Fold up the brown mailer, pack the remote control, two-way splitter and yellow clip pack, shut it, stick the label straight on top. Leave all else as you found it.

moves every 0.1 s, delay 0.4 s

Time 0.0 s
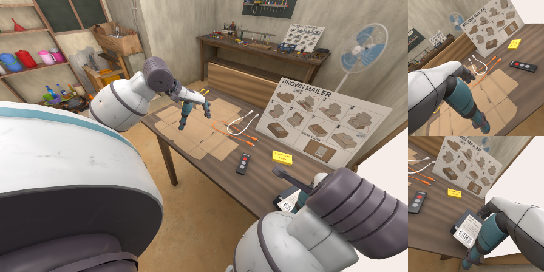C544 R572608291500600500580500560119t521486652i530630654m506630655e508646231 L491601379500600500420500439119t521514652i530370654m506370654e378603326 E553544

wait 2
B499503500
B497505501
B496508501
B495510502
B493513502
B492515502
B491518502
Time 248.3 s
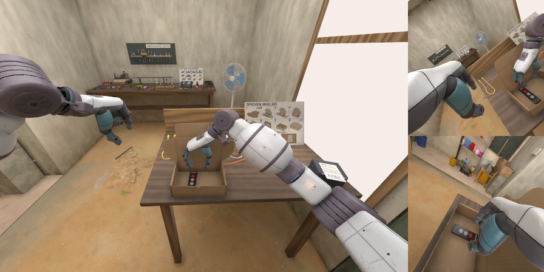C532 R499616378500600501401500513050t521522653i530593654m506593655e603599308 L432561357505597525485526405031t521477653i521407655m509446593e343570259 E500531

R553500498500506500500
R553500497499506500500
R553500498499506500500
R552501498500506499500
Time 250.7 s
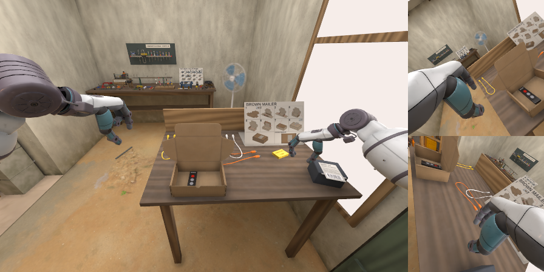C532 R620616398499600499433500574050t521522653i530592654m506593655e650585273 L432561357504597525485525404031t521477653i521407655m509446593e342570260 E500531

R497499551501514499500
R496499545502512499500
R497500527502507498500
R498499510
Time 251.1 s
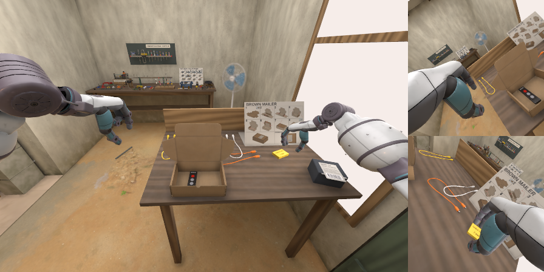C532 R619615424499600499452501587050t521522653i530592654m506593655e637582291 L432561357504597525485525404031t521477653i521407655m509446593e343570260 E500531

hold
hold
hold
hold
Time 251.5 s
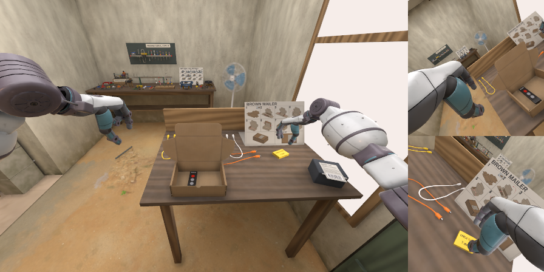C532 R619616433500600500459500591050t521523653i530593654m506593655e628579300 L432561357504597525485525404031t521477653i521407655m509446593e343570259 E500531

R498500501
R498500501
hold
hold
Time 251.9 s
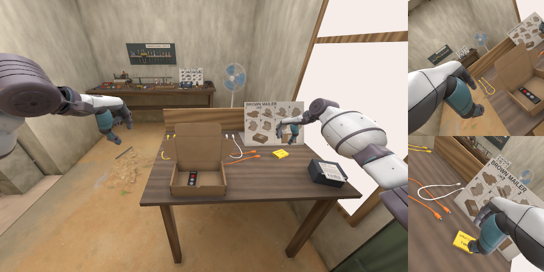C532 R618615433500600500459500591050t521523653i530593654m506593655e628579300 L432561357504597525485526404031t521477653i521407655m509446593e343570260 E500531

hold
R503509502t500497500i500504500m500504500
R506520504500499501500t500493500i500507500m500507500
R505529503t500490500i500510500m500510500
R503532501t500490500i500510500m500509500
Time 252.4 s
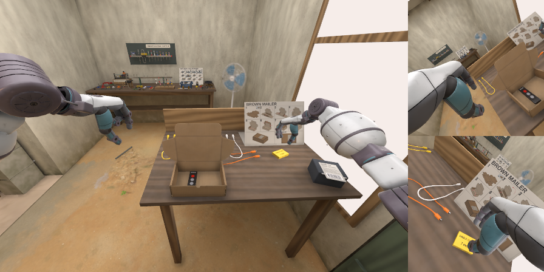C532 R618615434500600500459500591050t521523653i530593654m506593655e628579300 L432561357504597525485526404031t521477653i521407655m509446593e343570260 E500531

R501532500m500506500
R500529500i500503500
R499525500
R500523500
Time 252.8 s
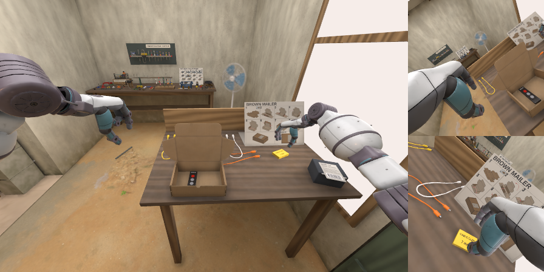C532 R620624435499600500459499591066t521515653i530601654m506601655e626583301 L432561357504597525485526404031t521477653i521407655m509446593e343570260 E500531

R501521500
R500519500
R499512500
R500504500
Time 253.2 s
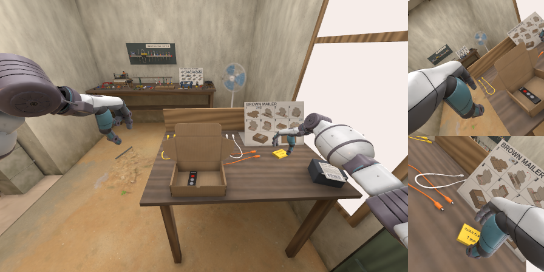C532 R620637435499600500459500591075t521510653i530606654m506605655e623587301 L432561357504597525485526404031t521477653i521407655m509446593e343570260 E500531

hold
Rm500501500
Rt500503500i500497500m500498500
Rt500506500i500494500m500495500
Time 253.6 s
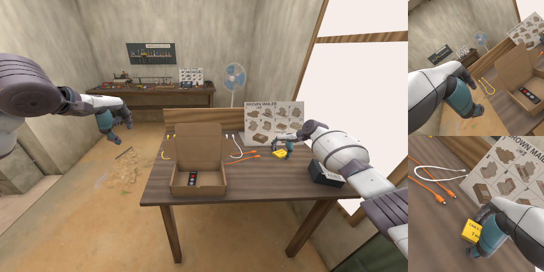C532 R620643435499600501459499591075t521510653i530606654m506605654e622589301 L432561357504597525485526405031t521477653i521407655m509446593e343570260 E500531

hold
Rt500505500i500495500m500495500
Rt500504500i500495500m500495500
Rt500504500i500495500m500495500
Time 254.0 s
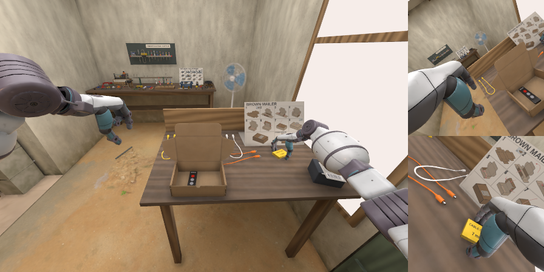C532 R620643435500600501459499591071t521512653i530603654m506604654e622589301 L432561357504597525485526405031t521477653i521407655m509446593e343570260 E500531

Rt500504500i500495500m500495500
Rt500504500i500495500m500495500
Rt500504500i500496500m500495500
Rt500504500i500496500m500495500
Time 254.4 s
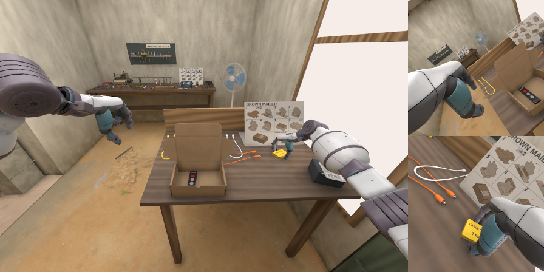C532 R620643435500600500459499591060t521517653i530596654m506598654e622589301 L432561357504597525485526405031t521477653i521407655m509446593e343570260 E500531

Rt500499500i500501500m500495500
Rt500504500i500499500m500499500
Rt501509499i500496499m500499499
Rt501514498i500493499m500498499
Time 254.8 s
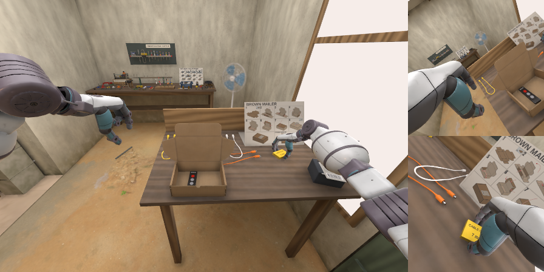C532 R620643435500600500459500591053t521519653i530592654m506592655e622589301 L432561357504597525485526405031t521477653i521407655m509446593e343570260 E500531

hold
Rt500513498i500492499m500495499
Rt500512499
hold
hold
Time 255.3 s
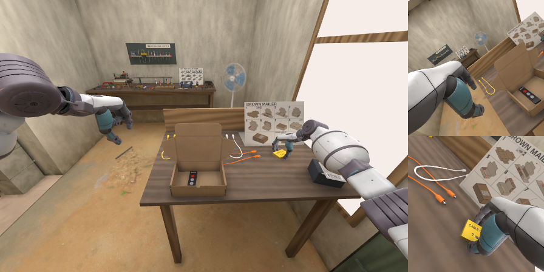C532 R620643435500600500459500591050t522521653i530591654m506592654e622589301 L432561357504597525485526405031t521477653i521407655m509446593e343570260 E500531

R500490500
R500477500e507489500
R500462500
R500454498499499500500
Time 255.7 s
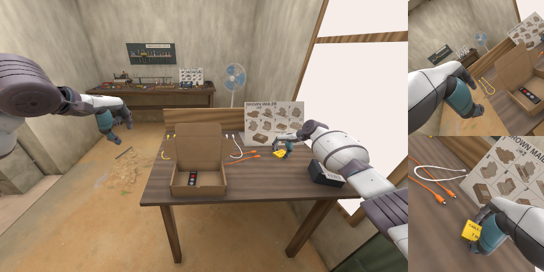C532 R620643435500600500459500591050t521521653i530591654m506592654e622589301 L432561357504597525485526405031t521477653i521407655m509446593e343570260 E500531

R500451491499497500500
R500455481500495500500
R500471465500492500500
R501487452500489501500e535506463
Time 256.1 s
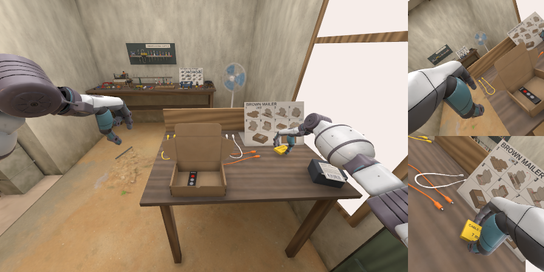C532 R620629435500600500458500591050t521521653i530591654m506592654e625583301 L432561357504597525485526404031t521477653i521407655m509446593e342570260 E500531

R501497446499488501500
R501499445499487501500
R499500445499487501500
R500499445499487501500
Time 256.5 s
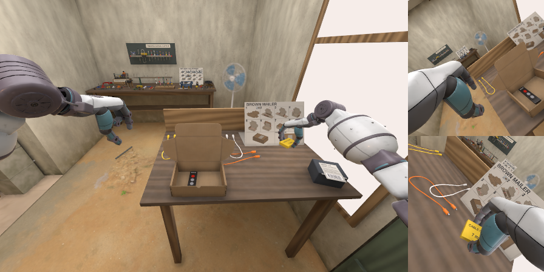C532 R620615421501600501448500586050t521521653i530591654m506592654e637583290 L432562357505597525485526404031t521477653i521407655m509446593e343570259 E500531

R499499445498486501500
R496499446498486501500e524493461
R486499450499486501500e520492466
R474500457499486502500e513495475
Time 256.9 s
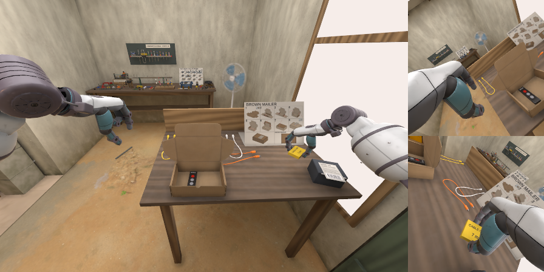C532 R620615397501600501433500574050t521521653i530591654m506592654e651585271 L432562357505597525485526405031t521477653i521407655m509446593e342570259 E500531

R461500472498487501500
R451501486498489501500
R446501497499491501500
R445501502499492501500
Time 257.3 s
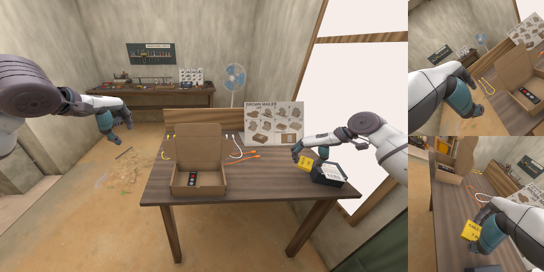C532 R614614376501600502419499559050t521521653i530591654m506592654e659582256 L432561357504597525485526405031t521477653i521407655m509446593e342570260 E500531

R445500503499493501500
R445500503499493501500
R446499503500492500500e480510527
R446500503500492500500e479508527
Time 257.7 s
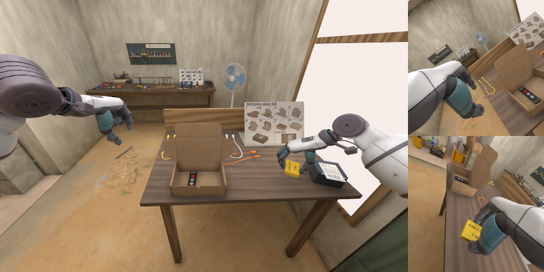C532 R592614373500600500412500547050t521521653i530591654m506592654e655587262 L432561357504597525485525404031t521477653i521407655m509446593e343570260 E500531

R446500503500493500500
R446500503500493501500
R447500503500493501500
R447500503500493500500
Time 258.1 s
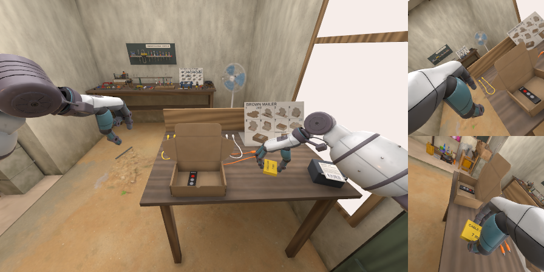C532 R568614374500600500407500536050t521521653i530591654m506592654e646592274 L432561357504597525485525404031t521477653i521407655m509446593e343570260 E500531

R446499503501493500500
R446500503501492501500
R446500503500492501500
R447500503500493500500
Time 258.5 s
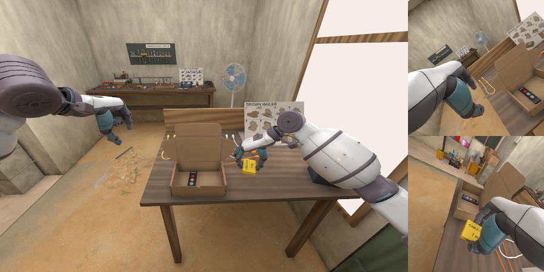C532 R542614375500600500403500525050t521521653i530591654m506592654e633596287 L432561357504597525485525404031t521477653i521407655m509446593e342570260 E500531

R449499503500494500500e468500525
R455499502500494500500
R474500501
R491499500501499501500
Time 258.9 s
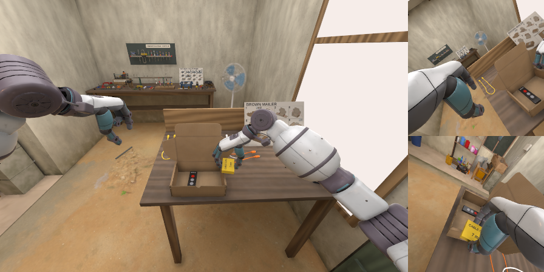C532 R521614376500600500401500515050t521521653i530591654m506592654e618599298 L432561357504597525485525404031t521477653i521407655m509446593e342570260 E500531

hold
hold
hold
hold
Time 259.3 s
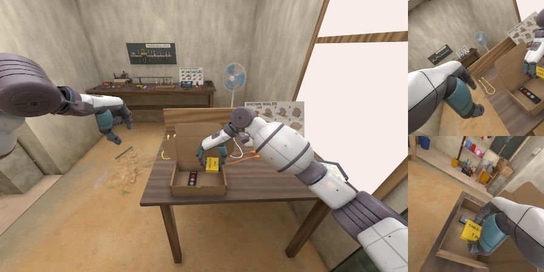C532 R509613376500600500400500510050t521521653i530591654m506592654e610598304 L432561357504597525485526404031t521477653i521407655m509446593e343570260 E500531

R500501500
R501501499
R502500499
hold
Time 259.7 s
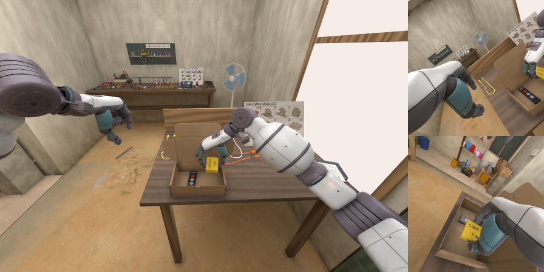C532 R509613376499600500400499510050t521521653i530591654m506592654e610598304 L432561357504597525485526404031t521477653i521407655m509446593e343570260 E500531

hold
hold
R486508507
R475517514500500499500
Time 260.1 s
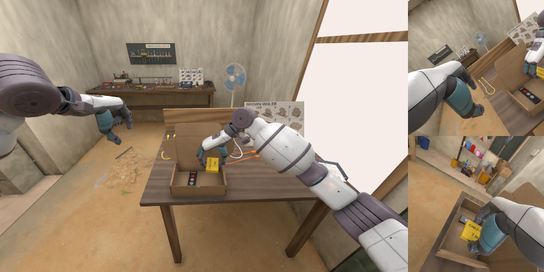C532 R509613376499600500400499510050t521521653i530591654m506592654e610598304 L432561357504597525485526404031t521477653i521407655m509446593e342570260 E500531

R479527511
R491533505
R499537501
R501535499
R501531499
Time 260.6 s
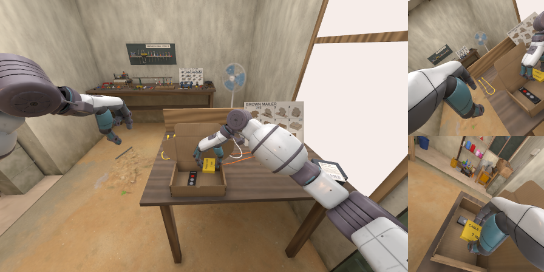C532 R503618379500600500400500510050t521521653i530591654m506592654e603600306 L432561357504597525485526404031t521477653i521407655m509446593e342570260 E500531

R500527500500500500500
R499521500
R499516500
R500508500
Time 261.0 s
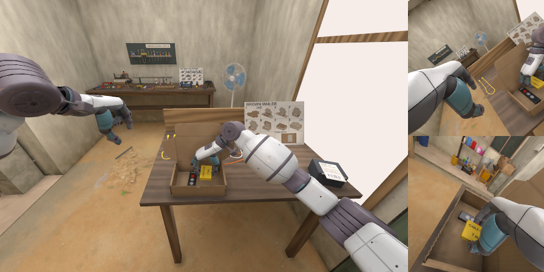C532 R502635380500600500400500510050t521521653i530591654m506592654e602607303 L432561357504597525485526405031t521477653i521407655m509446593e342570260 E500531

hold
hold
R500503500
Rt501510499i500495500m500497500
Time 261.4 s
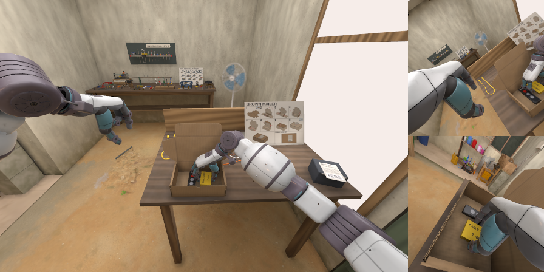C532 R502642380500600500400500510050t521521653i530590654m506591654e602609301 L432561357504597525485526405031t521477653i521407655m509446593e343570260 E500531

Rt500503500i500498500m500499500
Rt500499500i500500499m500501500
Ri500501500
Ri500501500m500501500
Rt500500499i500501500m500502500
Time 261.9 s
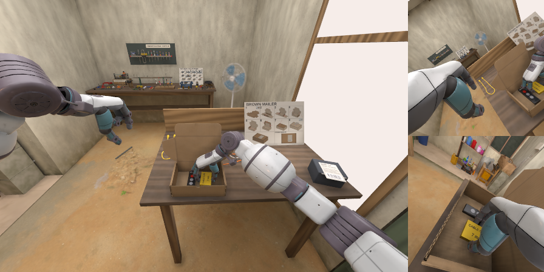C532 R502642380499600500400499510051t521520654i530591655m506592654e602610301 L432561357504597525485526405031t521477653i521407655m509446593e342570260 E500531

Rt500498500i500503500m500504500
Rt500494500i500508500m500510500
Rm500511501
Rt500498500m500510501
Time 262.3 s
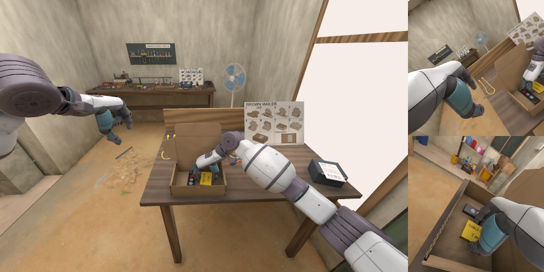C532 R502642380499600500400499510054t521518653i530592654m506592654e602610301 L432561357504597525485526405031t521477653i521407655m509446593e342570260 E500531

Rt500501500i500504500m500506500
Rt500502500i500504501
Rm500503501
Ri500504500m500501501
